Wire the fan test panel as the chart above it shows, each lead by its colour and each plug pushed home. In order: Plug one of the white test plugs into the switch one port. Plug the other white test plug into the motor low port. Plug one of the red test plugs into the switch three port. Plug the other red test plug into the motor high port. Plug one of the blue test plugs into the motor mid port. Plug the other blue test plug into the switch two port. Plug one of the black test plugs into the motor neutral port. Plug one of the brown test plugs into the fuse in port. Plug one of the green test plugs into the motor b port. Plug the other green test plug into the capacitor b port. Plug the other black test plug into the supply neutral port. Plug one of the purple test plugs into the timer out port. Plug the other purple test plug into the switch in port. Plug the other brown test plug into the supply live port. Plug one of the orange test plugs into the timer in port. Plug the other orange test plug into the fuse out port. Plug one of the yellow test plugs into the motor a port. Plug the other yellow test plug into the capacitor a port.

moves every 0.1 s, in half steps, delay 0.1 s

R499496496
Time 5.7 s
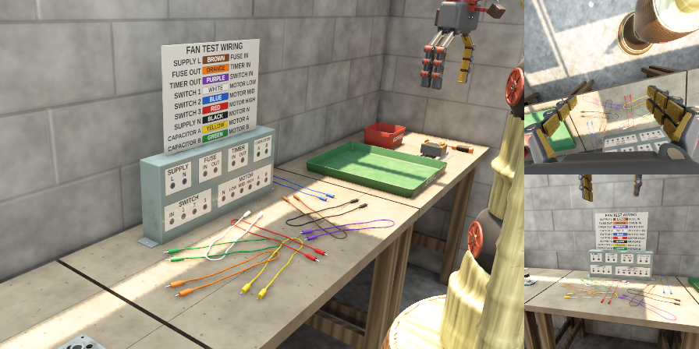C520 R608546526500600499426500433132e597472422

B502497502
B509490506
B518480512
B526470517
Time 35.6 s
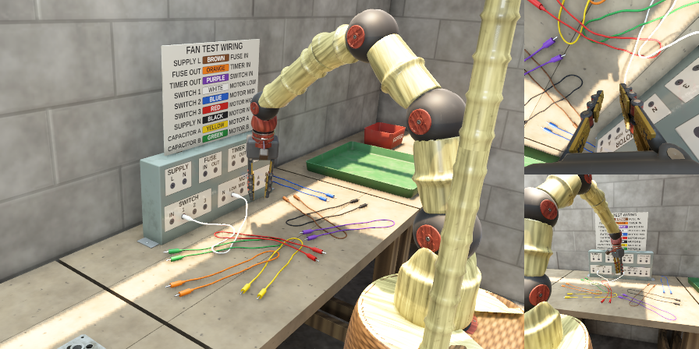C520 R506643594500599514400500498034e561519514

R539498446496576501500
R539498446496574501500
R539500446496574501500
R537498446496576501500
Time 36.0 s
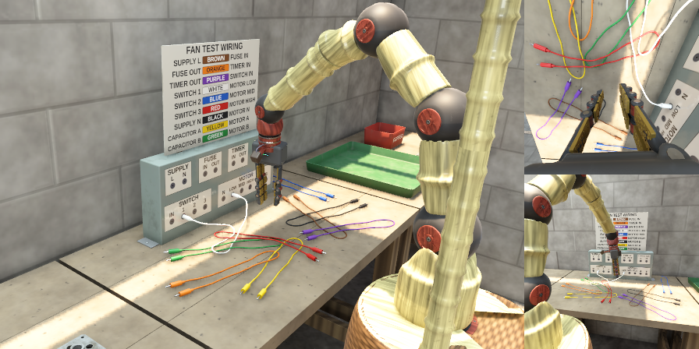C520 R513644585505599511410500543034e564515508

R537498446496576503500
R537498446498576502500
R539500444498576502500
R537498445498574502500
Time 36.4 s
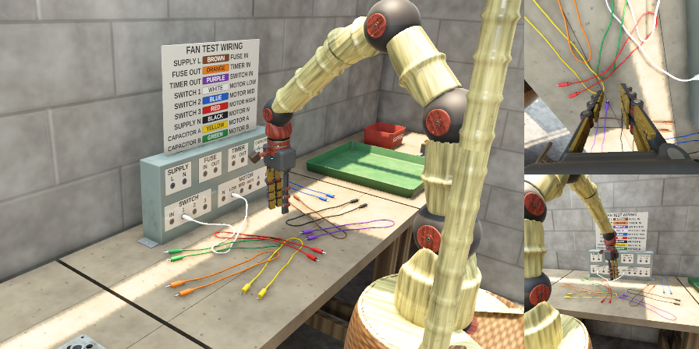C520 R522644573508599505450500587034e568513503

R537498446498574502500
R539498448498576502500
R539500448499576504500
R537502448499572504500
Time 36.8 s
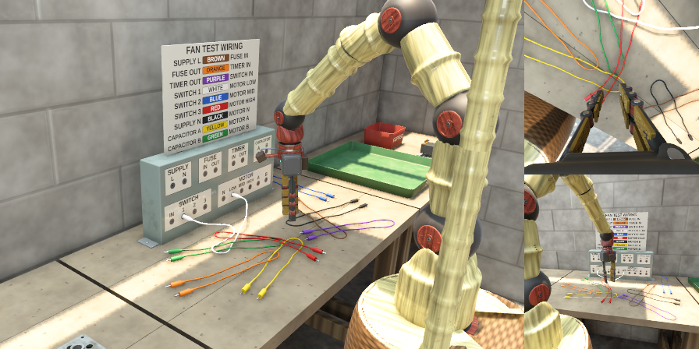C520 R528644563508600501495499600034e574510497

R534504451498568502500e519486480
R531506456500562502500
R527510460500554502500
R523518467500540500500
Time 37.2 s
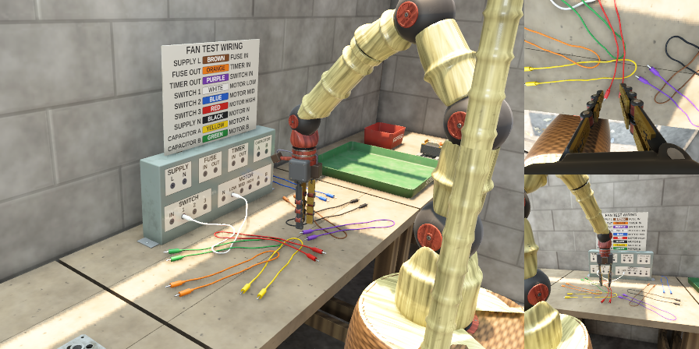C520 R536645552505600497548500588034e579507491

R514524479500526500500
R508524488500514500500
R505514495
hold
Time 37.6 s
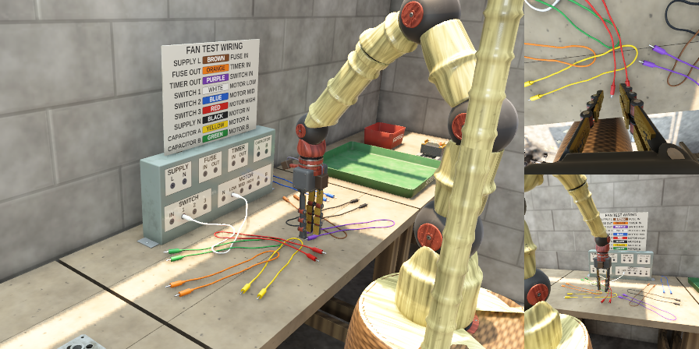C520 R539650547504600497566500575034e580507490

hold
hold
hold
hold
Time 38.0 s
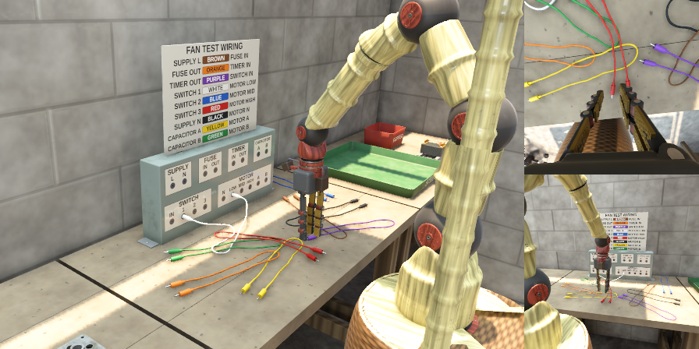C520 R539651547504600497566500575034e580507490

R502496502
hold
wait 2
R502514498500500500492
R504532499
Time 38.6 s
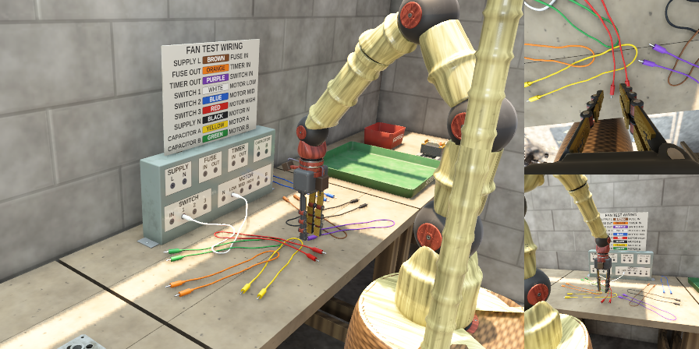C520 R539651547504600496566500575034e580507490

R504548499500502500500
R504550499
R504548497
R504542499
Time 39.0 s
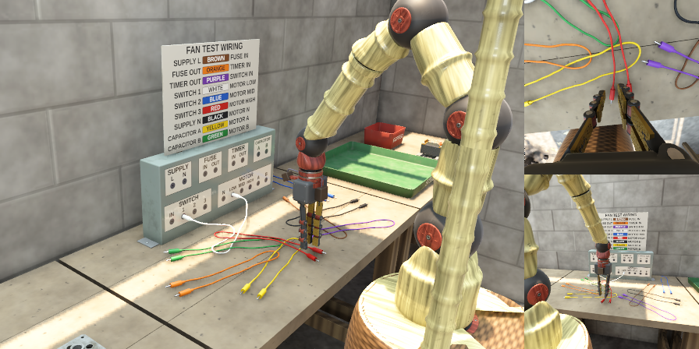C520 R540660547504600496567500574026e576510495

R504532499
R502522500
R502508500
hold
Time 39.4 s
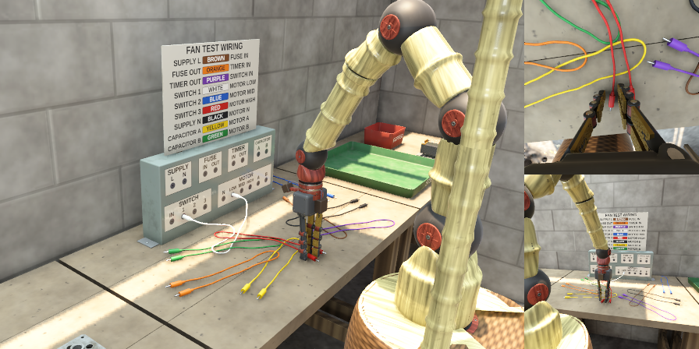C520 R540667547504600496567500574026e574513499

R500506498
hold
R500504498498500500490
R500506498498500500490
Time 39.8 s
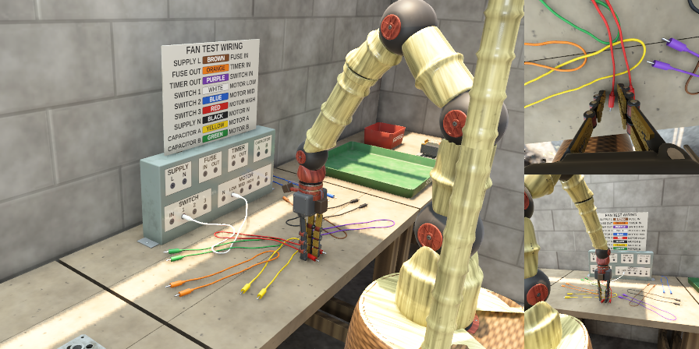C520 R540667547504600497567499574026e573513499

R500506498498500500490
hold
hold
R499504496498498500479
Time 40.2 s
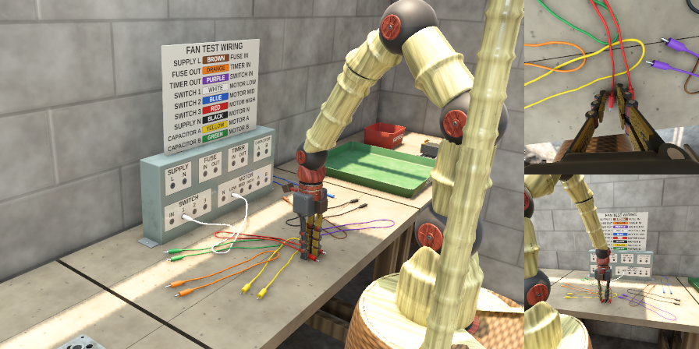C520 R540667548504600498567499574017e573513499

hold
hold
hold
hold
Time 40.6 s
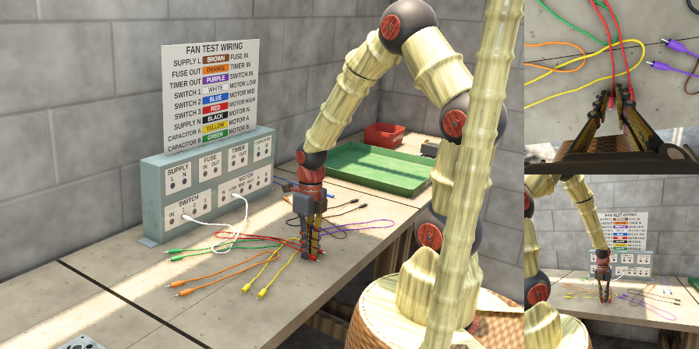C520 R540667548505600498567499574016e573513499

hold
hold
hold
hold
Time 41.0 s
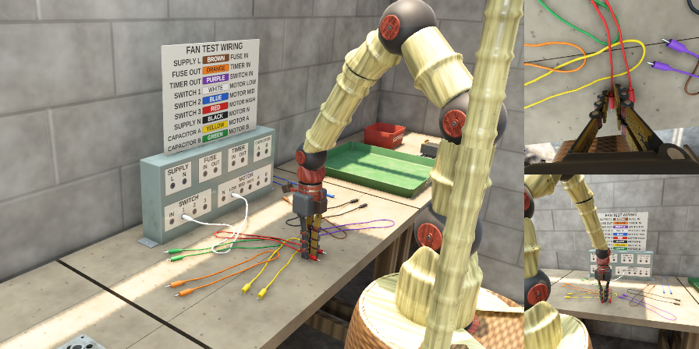C520 R540667548504600498567499574011e573513499

R501500496
R501482496
R501458496
R502428498
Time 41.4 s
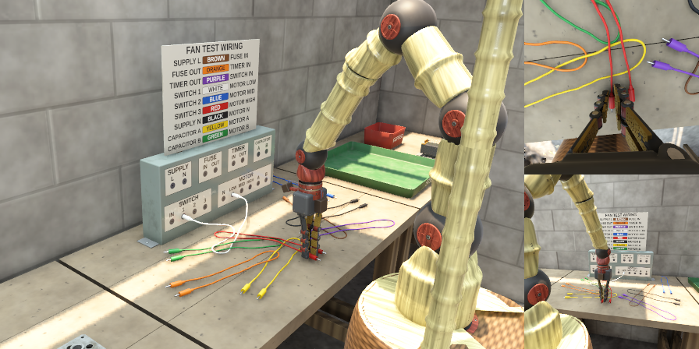C520 R540665548504600497567499574011e574513499

R502412498498494500500
R502406498498476500500
R502408500498456500500
R502418500500446498500
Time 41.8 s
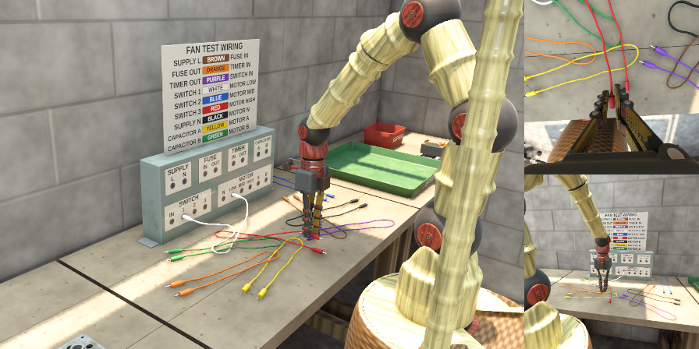C520 R540648547504600497558500581011e580507489

R500426500500442498500
R494432503500440498500
R489434506500438498500
R481440509500440498500
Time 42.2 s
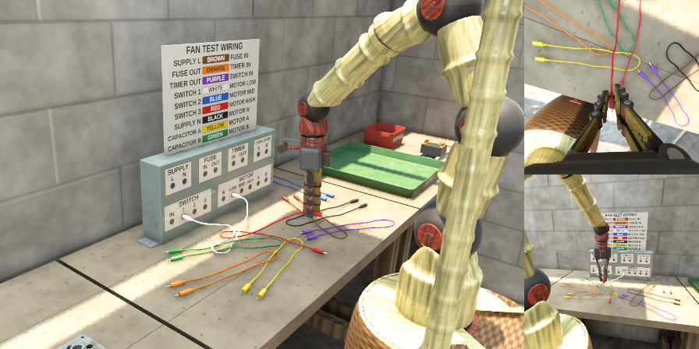C520 R539633548506600499521500598011e586503481

R474444515500440500500
R463454521498440500500
R456464524500440500500
R448478528500440500500
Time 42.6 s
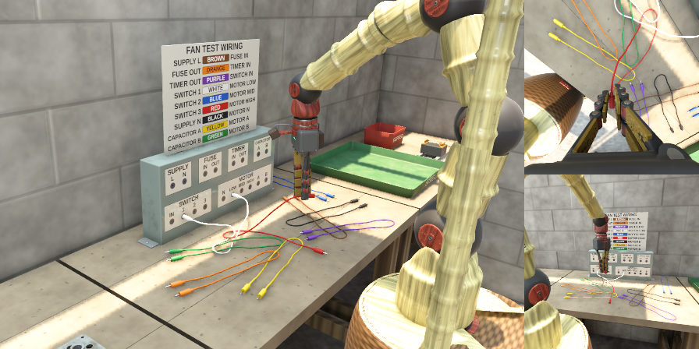C520 R533623551506600501478500597011e586501480

R446488528500440500500
R445498530500440500500
R445504530502440500500
R447510530502440502500
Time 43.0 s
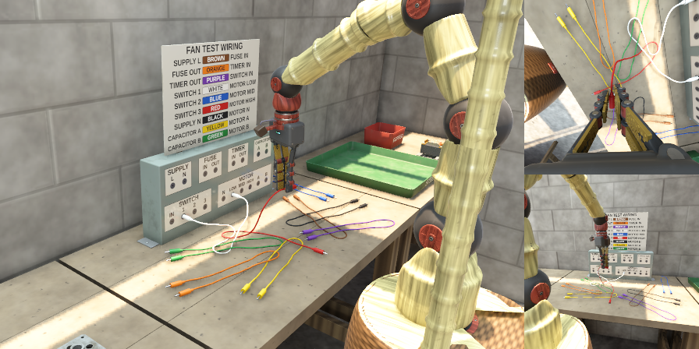C520 R521622558506600503439501579011e580503485

R446510528500440502500
R446510528500440502500
R447510530502440500500
R447512530502440502500
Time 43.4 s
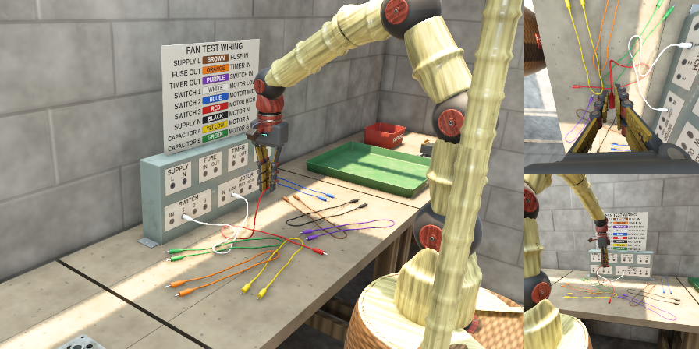C520 R511624563504600505414501552011e572506492

R446512528500440502500
R446514528500440502500
R447514530502440502500
R449518530502440502500
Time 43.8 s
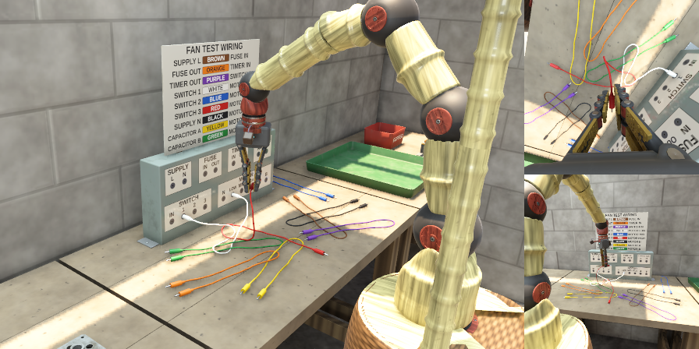C520 R498628570501600507400501506011e565510498

R450520527502440502500
R452526525500440500500
R454532525500440500500
R460540524502440502500
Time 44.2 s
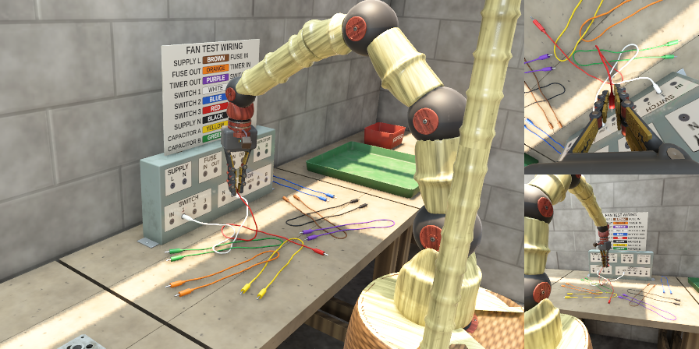C520 R487633576498600506407501464011e557515505

R467546520502440502500
R476550515502444502500
R484554513500448502500
R482554515500460502500
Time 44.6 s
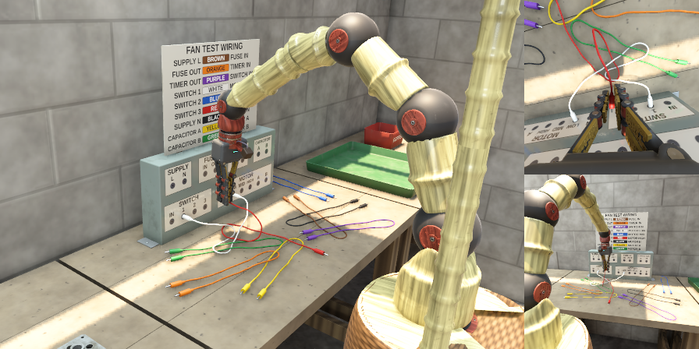C520 R481644580495600506429501430011e550521511

R479552518500474502500
R475538519502486502500
R479520516
R487502508
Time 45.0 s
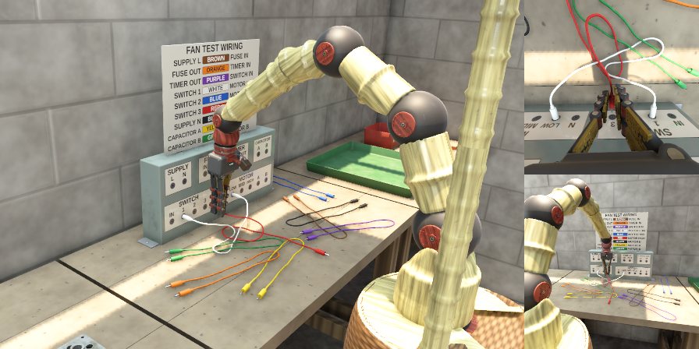C520 R476654584494600505442500418011e545528517

R496496503500500500500
hold
hold
R500496500
R496496503
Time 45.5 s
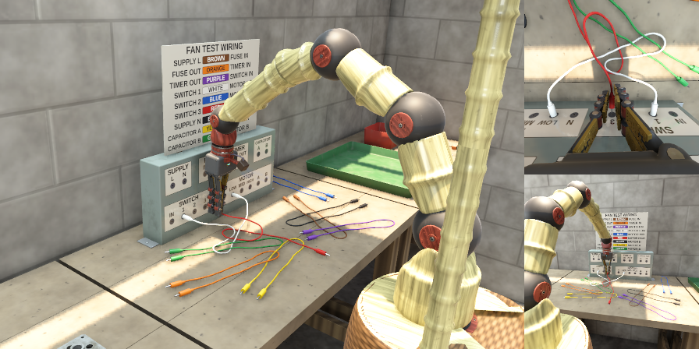C520 R475654585494600505442500418011e544530518

R494496503
R494496503
R495496505
R495496505500500502500
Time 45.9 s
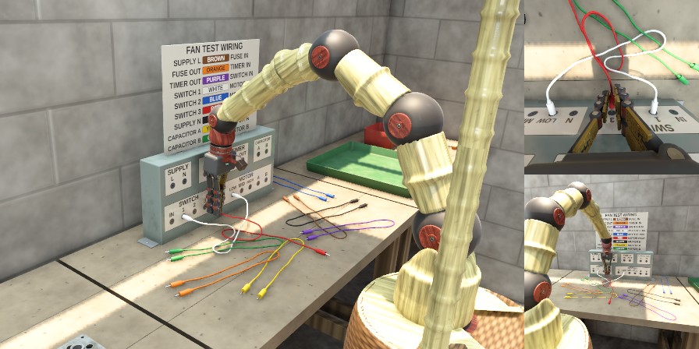C520 R473654585494600505442500418011e543530519

R496496503503500506500
R498494502506500509500
R496494503508500513500
R495490505508500513500
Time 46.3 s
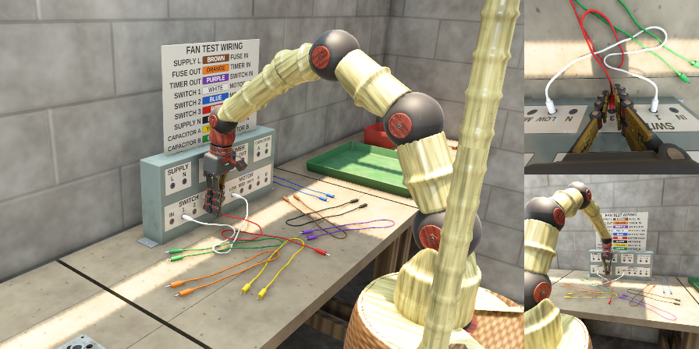C520 R473654586491599506442500418011e543530519

R491488508
R488488510505500505500
R486488511
R484488513
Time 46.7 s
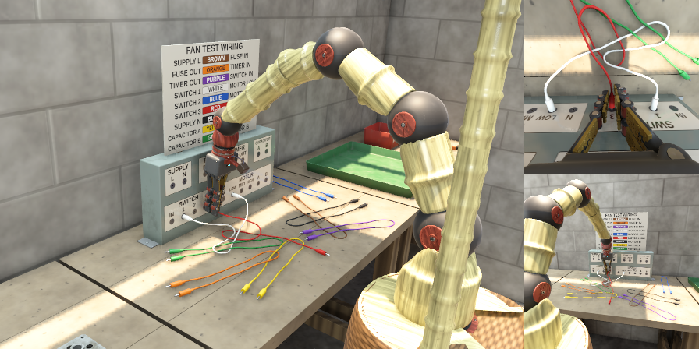C520 R472654586487599509442500418011e545529518

R482488513
R482488515
hold
hold
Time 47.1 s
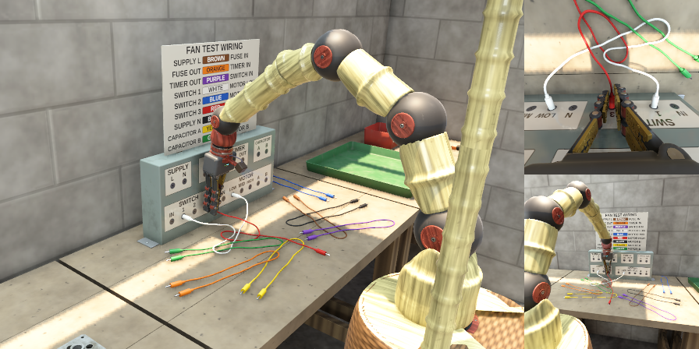C520 R471654587488599509442500418011e543530519

R493490505
R496490503
R498492502
hold
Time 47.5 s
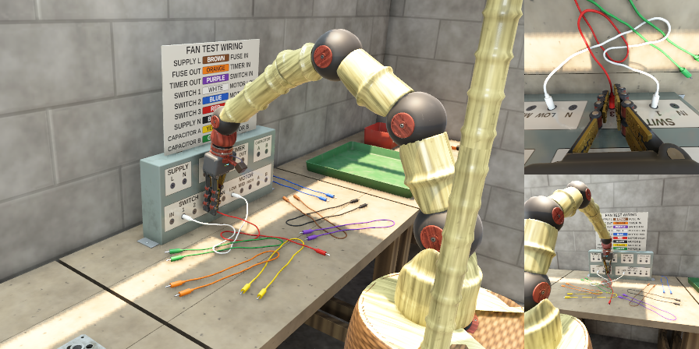C520 R471654587487599509442500418011e544530518

hold
R498492502502500502523
hold
hold
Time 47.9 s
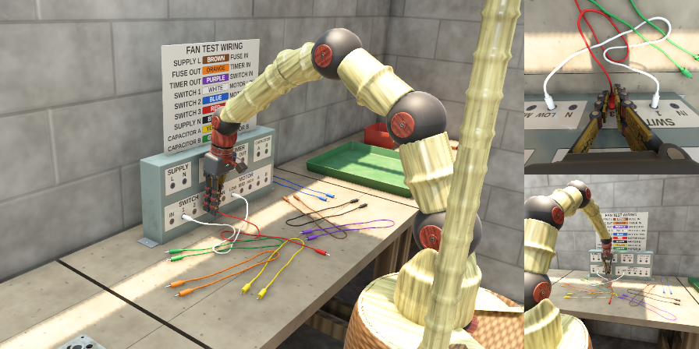C520 R471654587487599510442500418011e544530518

hold
R502496498500500502500
hold
hold
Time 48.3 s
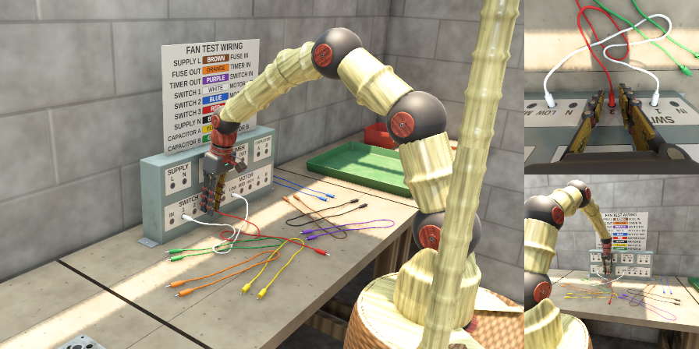C520 R470653588486598510442500418034e544529518

hold
R506486497
R509468494
R518452489500510500500
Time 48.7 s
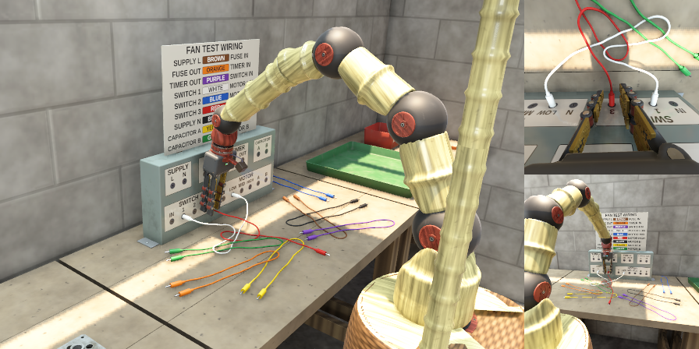C520 R471652587486598510442500418034e545529517

R531450480500524500500
R544462474498542498500
R552480474498556498500
R557492475498566498500
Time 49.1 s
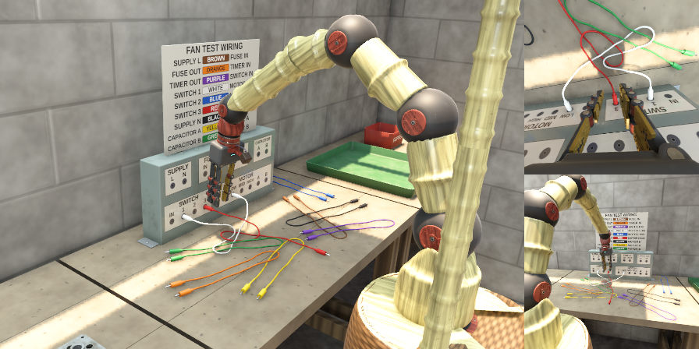C520 R478644583489599512426500432034e550522512

R558496475498572498500
R560496475496574499500
R561498477496574499500
R561500477496574499500
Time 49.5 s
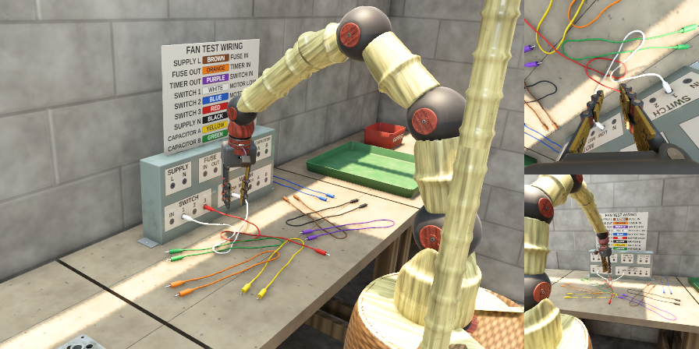C520 R488643579495599515405500470034e555518507

R561498477496576499500
R562498474496576501500
R562498474496574501500
R562498474496574501500
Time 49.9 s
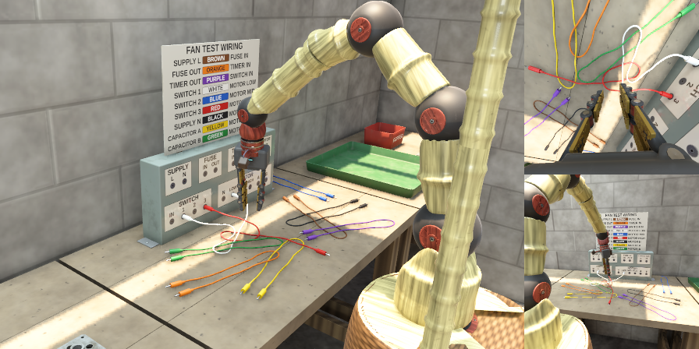C520 R501644573503599512404499529034e560515504

R561498477496574501500
R561498477498574500500
R561498477498574500500
R560500475498574502500
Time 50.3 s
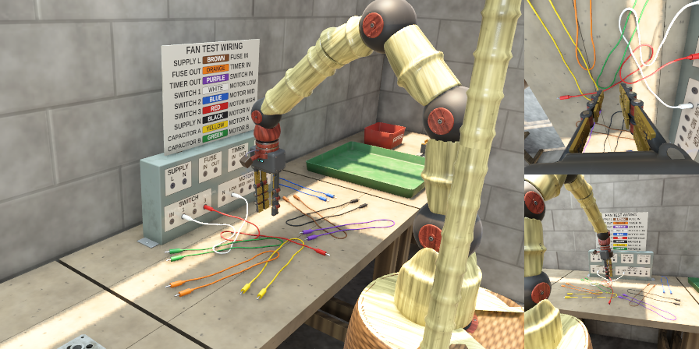C520 R514644569508599508432500573034e565513501

R560500475496574503500
R560500475498574502500
R558498475498574502500
R560498475498574502500
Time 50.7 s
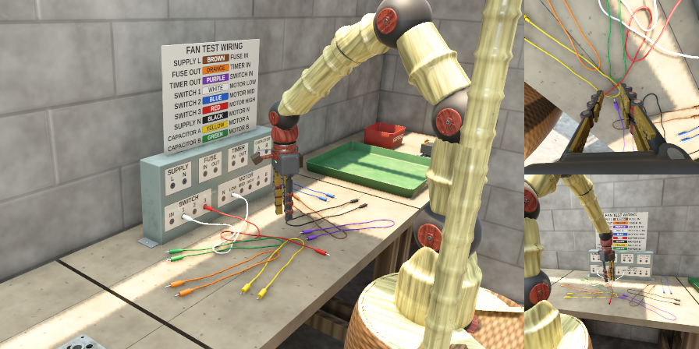C520 R526644564508600502478500598034e571510498

R558498475498574502500
R558502475500572502500
R555504478500568502500
R549506479500560502500
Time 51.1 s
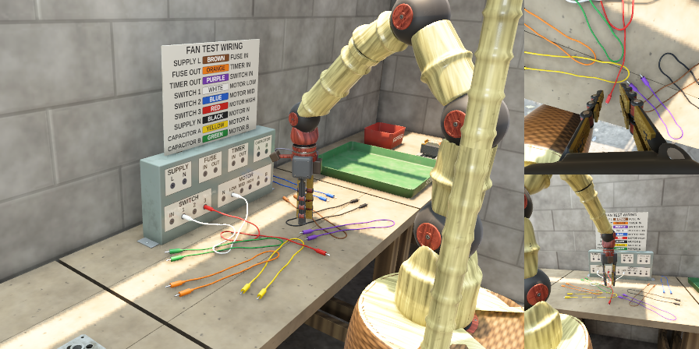C520 R538645559506600498529500596034e578508494

R543510482500552500500
R536518485500540500500
R523526492500526500500
R513524494500512500500
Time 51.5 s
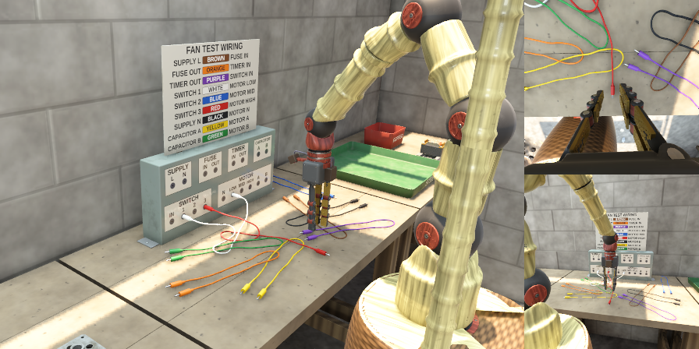C520 R546648556504600496560501580034e582507492

hold
hold
R502496498502500500500
hold
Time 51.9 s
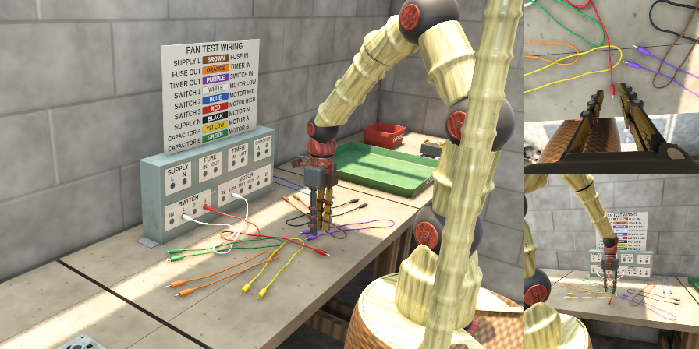C520 R547651555504600496562500578034e581508493

hold
hold
R502514500500500500492
R502530500
